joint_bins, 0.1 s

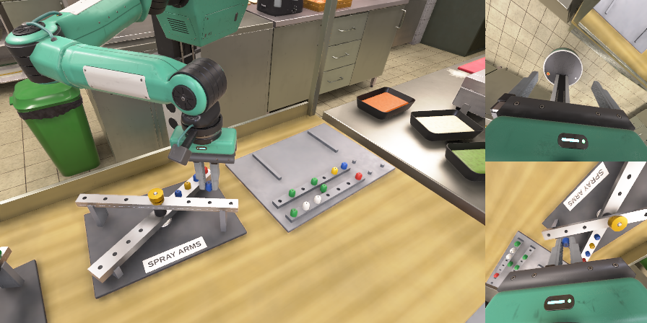R joints 53 76 -51 90 -98 92 -109, 538 -591 140, 1 1 -100, -88 -48 -1, 14. L joints 111 24 -81 123 -65 94 -79, 370 26 353, 1 0 -100, 0 -100 0, 110. Torso joints 713. Base. Camera 823 -899 549, -42 64 -65, 83 56 1

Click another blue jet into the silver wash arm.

123 137 128 127 133 122 120 0 128 128 128 128 128 128 128 255 128 128 128 128
